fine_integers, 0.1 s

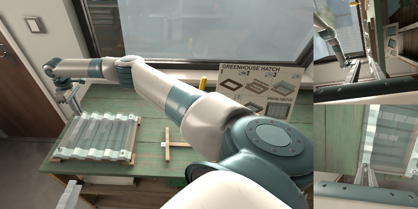R 780 -138 75, -1 2 -100, -68 74 2, 11. L 440 30 68, 67 -74 1, 0 -1 -100, 40. Base. Head -45 44. Camera 113 -57 644, 51 -51 -70, -71 -71 0
77971,-13815,7456,11377,-29245,-309,1099,44038,2997,6756,-6930,17831,-17955,4026,0,0,0,-7863,7679

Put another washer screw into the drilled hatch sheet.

77877,-13846,7451,11365,-29220,-305,2399,44027,2993,6761,-6928,17835,-17941,4026,-11,0,0,-7864,7675
